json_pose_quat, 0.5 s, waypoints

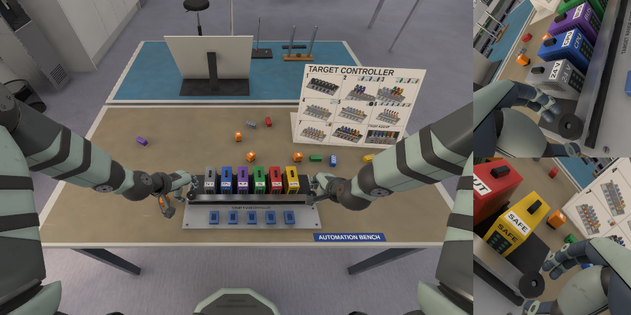R 445 -250 889, -1 5 -100, 100 -9 -1, 37, tips 13 14 104, 20 63 105, 5 64 105, -8 34 55. L 446 153 890, -1 -7 -100, -82 57 -3, 37, tips 13 -14 104, 20 -64 105, 5 -64 105, -8 -34 55. Base. Head 0 53. Camera 129 0 1493, 60 0 -80, 0 -100 0
{"right": {"position": [0.445, -0.250, 0.889], "rotation": [0.021, -0.738, -0.675, -0.014], "gripper": 0.037, "thumb": [0.013, 0.014, 0.104], "index": [0.020, 0.063, 0.105], "middle": [0.005, 0.064, 0.105], "ring": [-0.008, 0.034, 0.055]}, "left": {"position": [0.446, 0.153, 0.890], "rotation": [0.018, 0.463, -0.886, 0.028], "gripper": 0.037, "thumb": [0.013, -0.014, 0.104], "index": [0.020, -0.064, 0.105], "middle": [0.005, -0.064, 0.105], "ring": [-0.008, -0.034, 0.055]}, "base": [0.000, 0.000, 0.000], "head": [-0.002, 0.918]}

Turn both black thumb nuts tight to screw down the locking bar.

{"right": {"position": [0.447, -0.249, 0.890], "rotation": [0.010, -0.453, -0.891, -0.028], "thumb": [0.013, 0.015, 0.105], "index": [0.020, 0.064, 0.105]}, "left": {"position": [0.446, 0.151, 0.890], "rotation": [0.025, 0.741, -0.671, 0.018]}}
